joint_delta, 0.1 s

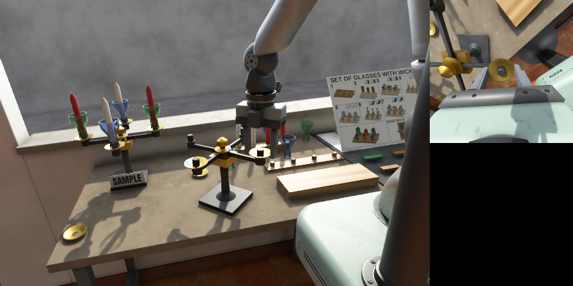R joints -35 9 3 134 0 36 77, 314 211 188, 0 1 -100, -64 -77 -1, 56. Torso joints 470. Base. Camera -282 416 488, 91 -14 -40, -18 -98 -7

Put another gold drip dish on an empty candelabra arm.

R500504500501500495500490 B500500500
